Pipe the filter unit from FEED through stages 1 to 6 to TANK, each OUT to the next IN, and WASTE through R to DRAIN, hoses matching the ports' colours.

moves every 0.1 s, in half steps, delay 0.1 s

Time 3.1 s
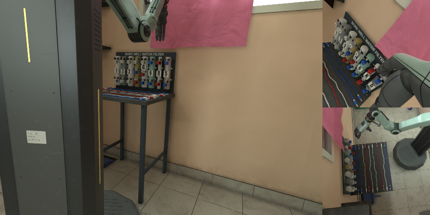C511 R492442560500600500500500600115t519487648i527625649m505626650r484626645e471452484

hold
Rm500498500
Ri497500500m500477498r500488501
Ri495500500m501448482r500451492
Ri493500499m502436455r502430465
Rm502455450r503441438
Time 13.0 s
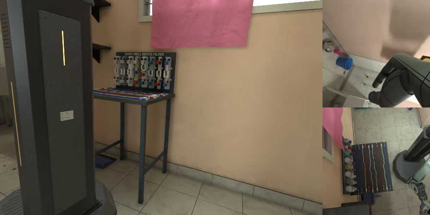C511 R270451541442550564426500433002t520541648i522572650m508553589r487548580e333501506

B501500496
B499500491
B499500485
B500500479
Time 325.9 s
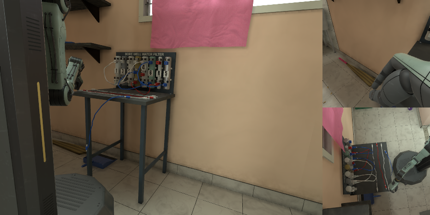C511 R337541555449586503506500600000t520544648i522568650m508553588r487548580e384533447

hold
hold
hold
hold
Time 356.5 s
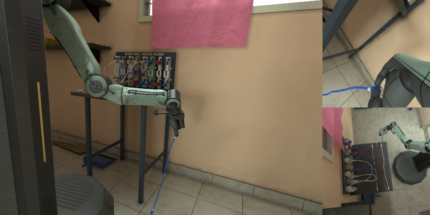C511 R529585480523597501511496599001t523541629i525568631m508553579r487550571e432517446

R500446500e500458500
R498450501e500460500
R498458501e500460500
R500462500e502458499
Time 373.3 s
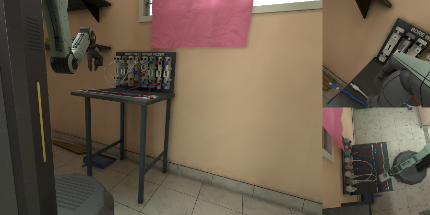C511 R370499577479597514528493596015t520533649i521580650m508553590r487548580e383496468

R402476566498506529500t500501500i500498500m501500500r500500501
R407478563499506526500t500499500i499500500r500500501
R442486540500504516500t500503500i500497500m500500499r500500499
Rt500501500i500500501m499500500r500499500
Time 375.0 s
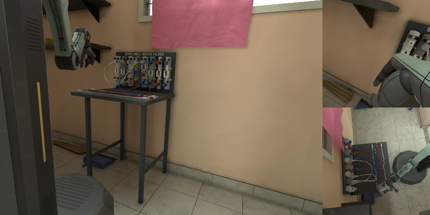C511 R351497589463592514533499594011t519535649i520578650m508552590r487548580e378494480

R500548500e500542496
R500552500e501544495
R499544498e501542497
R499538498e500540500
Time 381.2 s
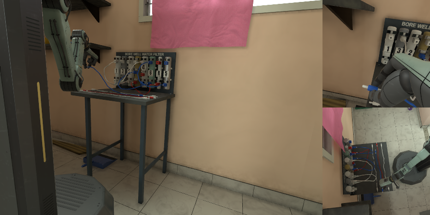C511 R364493582465587534561493579000t519544648i521570650m508554576r487552568e377521492

R605468458507558500500
R606484455509558499500t504518494
R607494452508558498500
R608500451510560497500
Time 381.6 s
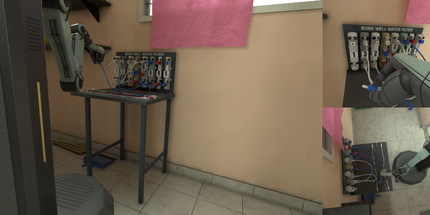C511 R388488573483584552588490546000t519544648i521570650m508554576r487552568e378523489

R609504453510560497500
R611506457510560497500
R613510472510560497500
R614516490508558498500
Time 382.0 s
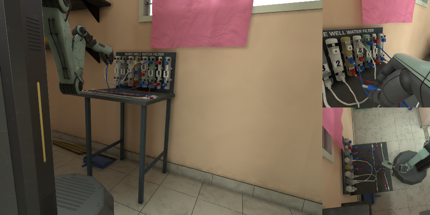C511 R413489564508579560599487503000t520544648i521570650m508554576r487552568e381525483

R611522517504552502500
R603530547500542507500
R591536570495532512500
R581542580494526513500
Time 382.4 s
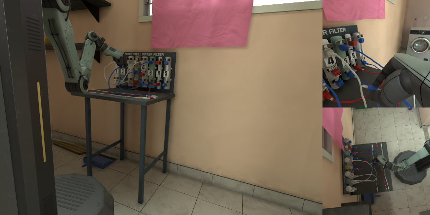C511 R435495573522580556596493472000t520544648i521570650m508554576r487552568e388521492

R567548579495520512500
R555556575496516509500
R545564566497510506500
R533570557499506503500t502519494
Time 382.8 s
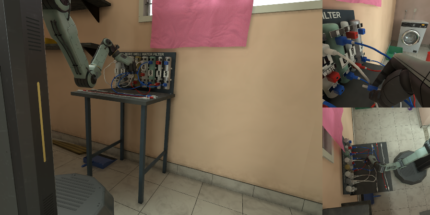C511 R448507589522584550592499461000t520544648i521570650m508554576r487552568e394515502

R526574550501502502500
R522574547501500502500
R520562546
R519540545
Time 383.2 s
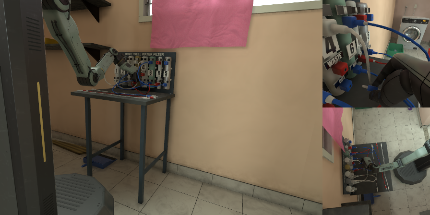C511 R453521599522584550591500459000t519544649i521570650m508554576r487552568e396513504

R516522535
hold
hold
hold
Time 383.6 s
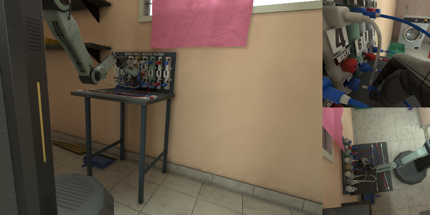C511 R455523603522584550591500459000t519543649i521570650m508554576r487552568e397511506

hold
R495492487
R487476470
R479462455
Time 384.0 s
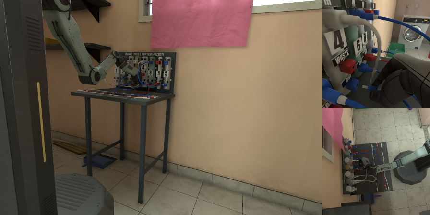C511 R454521600522584550591500460000t519544649i521570650m508554576r487552568e396513505

R475452445
R471448438
R471448434501498497500
R471452429
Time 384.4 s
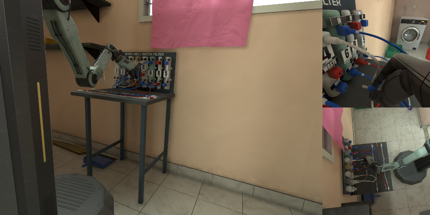C511 R448510587522583551592500460000t519544649i521570650m508554576r487552568e394516500

R470458425501498497500
R471472422502498496500
R472488419502498496500
R472504419502498496500
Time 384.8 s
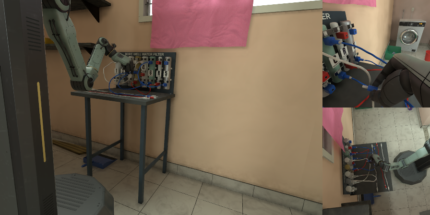C511 R441503571524581553592498462000t519544649i521570650m508554576r487552568e390522490

R476514422502498496500
R476520422501498497500
R477520428501498497500
R486514455
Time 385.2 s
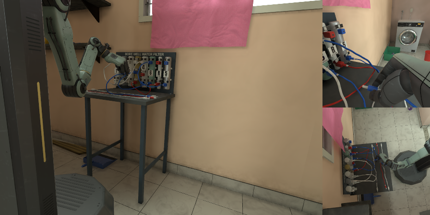C511 R436506554525580555593497463000t519544649i521570650m508554576r487552568e387529474

R495506484
hold
hold
hold
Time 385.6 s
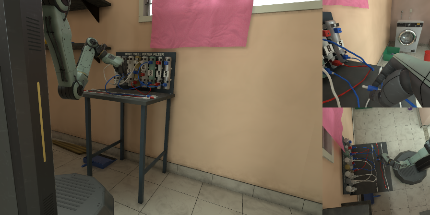C511 R435507552525580555593496463000t519544649i521570650m508554576r487552568e386529472

hold
R512510516498502501500
R526522533496502505500
R537530548494504506500
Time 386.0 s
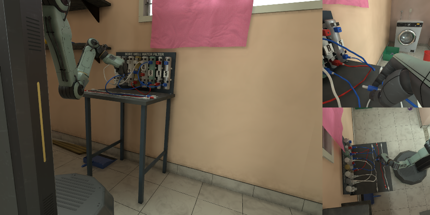C511 R438509556524581553593497462000t519544649i521570650m508554576r487552568e388529474

R541532559495504507500
R541526567497504506500
R538520570498502504500
R534514571
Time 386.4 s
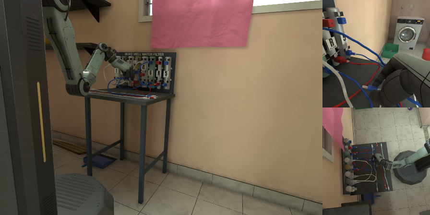C511 R447516569522584550592500460000t519544649i521570650m508554576r487552568e392524485

R532510572
R527512570
R519514570
R511516567
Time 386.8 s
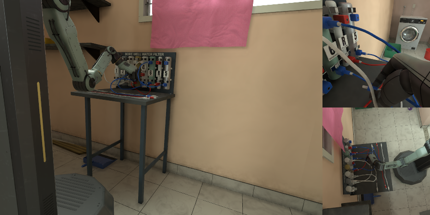C511 R453519585522584549592500460000t519544649i521570650m508554576r487552568e395519495

R506518563
R503518558
R501516555
R503512549
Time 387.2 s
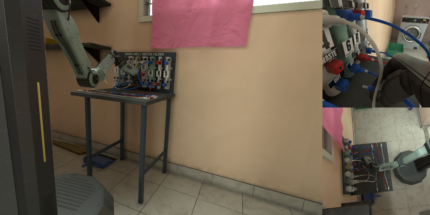C511 R454523598522584550592500460000t519544649i521570650m508554576r487552568e396514503

R507508540
R504504523
hold
hold
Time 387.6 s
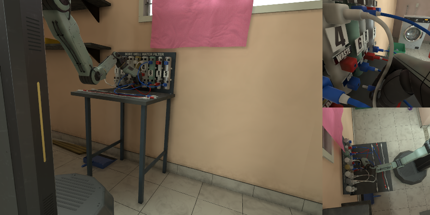C511 R455524604522584550592500460000t519544649i521570650m508554576r487552568e397511506

hold
hold
hold
hold
R502498508491510505500
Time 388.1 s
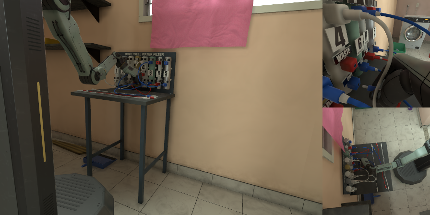C511 R455524604522584550592500460000t519544649i521570650m508554576r487552568e397512506

R504496514482518508500
R504494514485512506500
R503498510
R504498507
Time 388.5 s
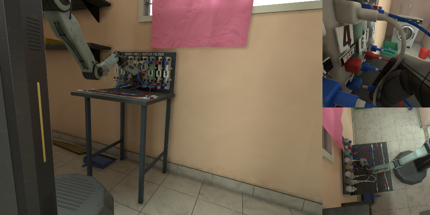C511 R456524606522589541588500452000t519544649i521570650m508554576r487552568e398504514

R504498507
R505500509
R505500509
hold
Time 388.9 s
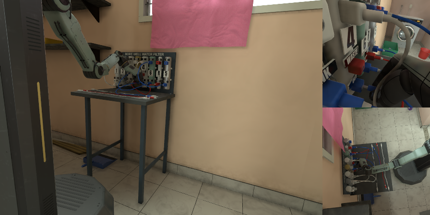C511 R457524608522589541588500453000t518544649i521570650m508554576r487552568e399503516

hold
hold
hold
R500500504
R501500509
